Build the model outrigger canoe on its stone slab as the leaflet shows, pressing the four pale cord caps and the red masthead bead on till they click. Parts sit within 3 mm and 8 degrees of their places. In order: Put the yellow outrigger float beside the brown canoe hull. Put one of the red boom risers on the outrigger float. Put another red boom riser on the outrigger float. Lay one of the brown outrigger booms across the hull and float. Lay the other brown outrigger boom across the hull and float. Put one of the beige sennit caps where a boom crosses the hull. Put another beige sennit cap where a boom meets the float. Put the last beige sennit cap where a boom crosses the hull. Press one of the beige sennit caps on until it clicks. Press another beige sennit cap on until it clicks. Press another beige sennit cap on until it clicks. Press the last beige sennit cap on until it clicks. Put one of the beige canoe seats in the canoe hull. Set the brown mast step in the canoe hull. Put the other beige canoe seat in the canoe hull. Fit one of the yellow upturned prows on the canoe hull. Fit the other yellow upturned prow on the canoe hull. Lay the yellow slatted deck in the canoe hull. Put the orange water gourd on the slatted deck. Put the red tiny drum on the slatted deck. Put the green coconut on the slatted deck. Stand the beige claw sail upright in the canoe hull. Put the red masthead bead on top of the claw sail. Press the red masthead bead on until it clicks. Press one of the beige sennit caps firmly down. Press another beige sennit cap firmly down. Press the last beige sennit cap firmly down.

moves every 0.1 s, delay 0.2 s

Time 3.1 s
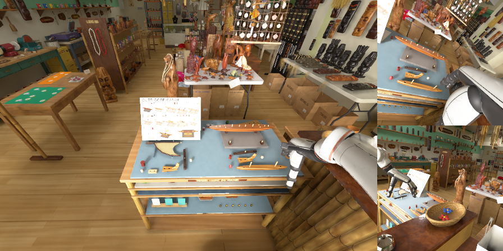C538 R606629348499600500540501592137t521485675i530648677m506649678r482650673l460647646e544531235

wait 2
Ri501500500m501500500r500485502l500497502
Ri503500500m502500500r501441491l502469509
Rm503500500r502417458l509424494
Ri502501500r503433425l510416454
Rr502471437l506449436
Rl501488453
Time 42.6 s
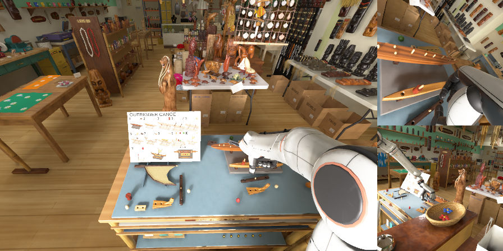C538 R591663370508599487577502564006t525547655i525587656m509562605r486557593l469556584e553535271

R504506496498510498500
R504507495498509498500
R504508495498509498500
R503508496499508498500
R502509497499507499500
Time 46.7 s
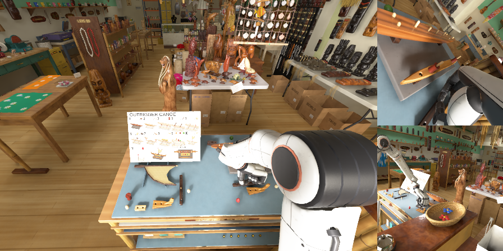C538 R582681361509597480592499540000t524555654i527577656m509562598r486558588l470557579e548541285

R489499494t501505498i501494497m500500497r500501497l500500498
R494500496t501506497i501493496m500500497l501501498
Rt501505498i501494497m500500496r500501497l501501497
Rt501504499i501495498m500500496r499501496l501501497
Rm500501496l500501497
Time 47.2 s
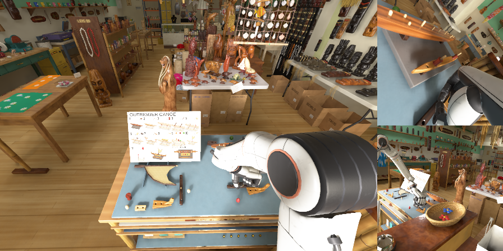C538 R574680357510597480592499539000t524555654i526576657m509562595r486559585l469557577e545540283

Rt501503499i501496498m500501498r500501498l500501499
R501500499t500501499i500499499m500500501r500500501l500500501
Rt500499500i500501500m500499502r500499502
Ri500502500m500499502
Rt500498500i500503500r500500501
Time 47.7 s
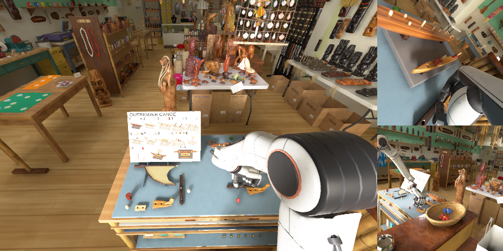C538 R574680357509597479592500539000t524555655i526576657m509563591r486560581l469559574e546540283

Rt500497500i499503500
Rt500494500i499506500m500500502r500500502l501499502
Rt500494500i499507500m500500507r500498504l500499502
Rr500497505l501497505
Rm499500507r500497505l501498505
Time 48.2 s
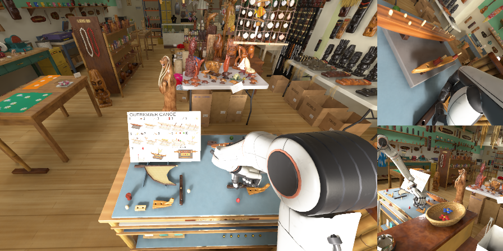C538 R574681357509597479592500539000t524552654i526580657m510562593r486559583l469558575e546540283

Rm499499505r500500503l501498504
Rm500500503r500500503l500500503
Rm500500503l500500503
Rr500500502
Rr500501502l501500502
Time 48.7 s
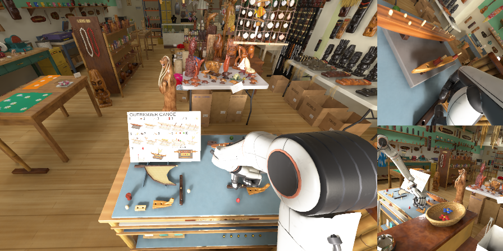C538 R574681357509597479592500539006t524547654i525587657m509561603r486556590l470555582e546540283

hold
hold
R500493499500499501500t500495500i499505499
R500487499500496501500
R501484499501490502500i499504500
R501484498502486502500
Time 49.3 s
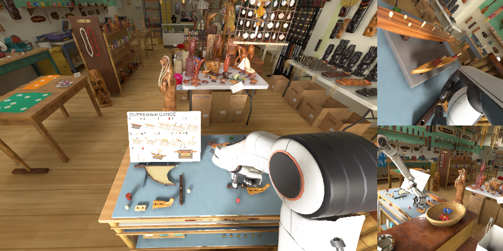C538 R574679357509597479591500541010t524544654i525589656m509561605r486557593l470555585e546540282

R500484498502484503500
R500485499502482503500
R501486499503482503500
R501487498503483504500
R501487498502483504500
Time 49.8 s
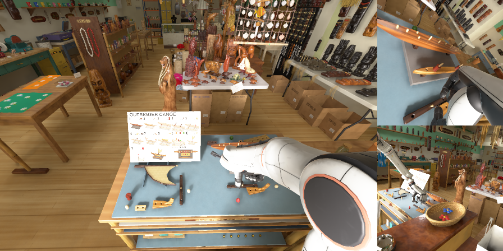C538 R574671358510598485576503565013t524542654i524592657m509561605r486557593l470555585e548534269

R501487499502483503500
R501488499502483503500
R501489499502483504500
R501490499502484504500
R501492499502485503500
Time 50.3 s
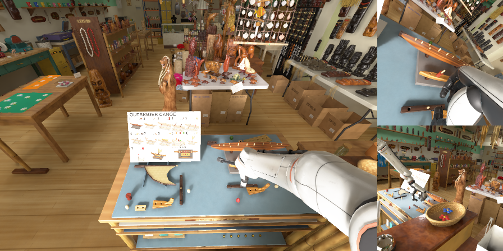C538 R574665358508599491550504587013t524542654i524592657m509561605r486557593l470555585e550531255

R501495499502488503500
R501498499502491503500
R501499499501493502500
R501499499501493501500
R501499499501493501500
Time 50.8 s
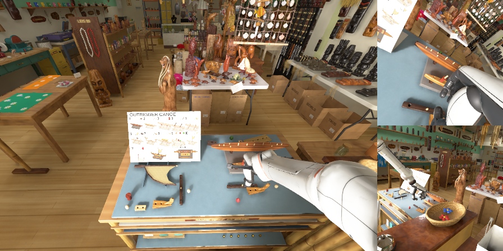C538 R573662358504600496528503596013t524542654i524592657m509561605r486557593l470555585e550531249

R500500499501494502500
R500502499501494502500
R501504500501494501500
R501504500501494501500
R501504499500494501500
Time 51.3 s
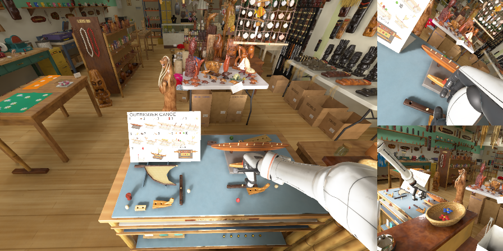C538 R574663358502600498516502599013t524542654i524592657m509561605r486557593l470555585e551531249

R500504499501494501500
R500507500501494501500
R500513500501494501500
R500518500501495502500
R501519499501496501500
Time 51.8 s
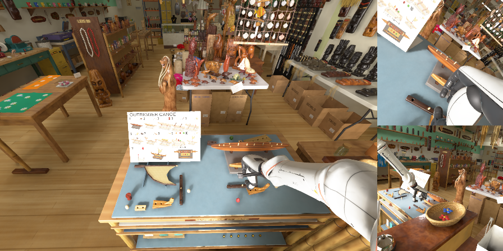C538 R574666358501600499504501600013t524542654i524592657m509561605r486557593l470555585e552531253

R501516500501497500500
R500513500
R500507499
hold
hold
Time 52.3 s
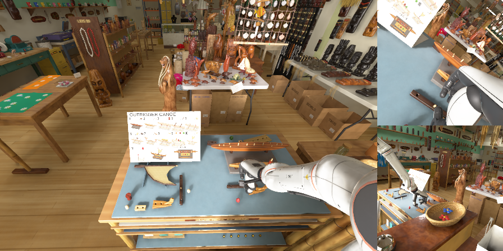C538 R574675358500600500498500600013t524542654i524592657m509561605r486557593l470555585e556533262

hold
R501508499
R501517499
R500519500
R500515500
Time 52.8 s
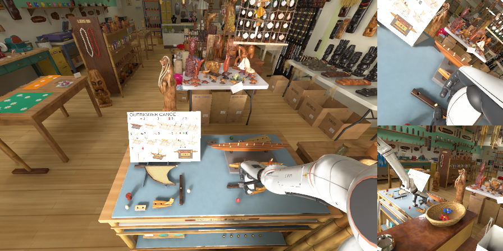C538 R574677358500600500499500600013t524542654i524592657m509561605r486557593l470555585e557533263

R500508499
hold
hold
hold
Rt500505500i500497500
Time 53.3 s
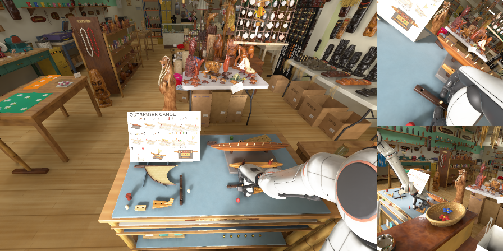C538 R574683358500600500499500600013t524542654i524592656m509561605r486557593l470555585e559535269

Rt500507500i500495500
hold
Rt500502500i500495500
Rt500501500i500495500
Rt500501500i500495500
Rt500502500i500495500
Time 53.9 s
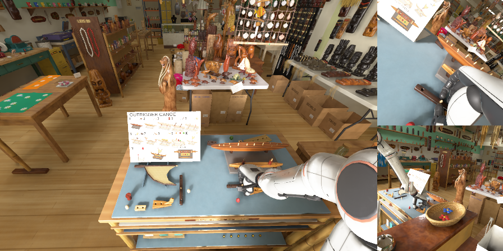C538 R574683358500600500499500600005t524549654i525588657m509561605r486557593l470555585e559535269

Rt500503500i500495500
Rt500500499i500498499
Rt501503498i501495497m500501497r500501497l500501497
Rt501507496i501492495m500500495r500500496l501500496
Rr500500496l501501496
R501498499t501508497i501493497m500500495r500500496l501501496
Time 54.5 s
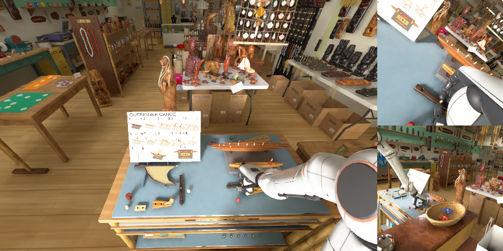C538 R574684358500600500499500600001t524550654i526583656m509562603r486557591l470556583e559535269

R501491499m500500496r500500496l501501496
R500482500m500500496r500501496l500501497
R500475501500501500500t501508497i502492497m500500496r500501496l500501497
R502473501500502500500
R503473502500503501500m500500496r499501496l500501497
